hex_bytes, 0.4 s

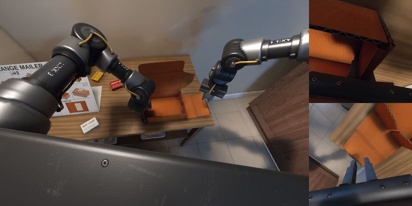R 280 576 357, 3 100 1, -90 2 43, 20. L -76 652 351, -4 91 42, -99 1 -11, 10. Base. Head 8 60. Camera 1475, 0 87 50, 100 0 0

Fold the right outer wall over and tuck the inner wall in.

7337209477F97CE483E7B800800800800800800EB9800800800800800
